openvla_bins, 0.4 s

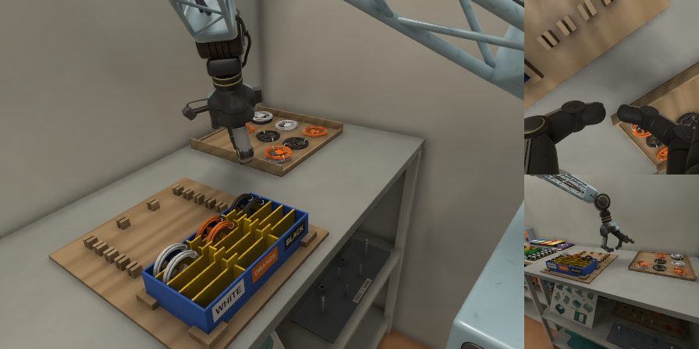R -51 -51 866, 9 73 67, -31 -62 72, 13, tips 0 -19 158, 30 122 160, 0 17 160, -30 125 157. Base. Camera 1339, -5 -87 -49

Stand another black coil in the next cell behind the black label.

145 101 196 130 154 135 22 128 128 128 128 128 128 128 128 128 128 128 128 128 128 128
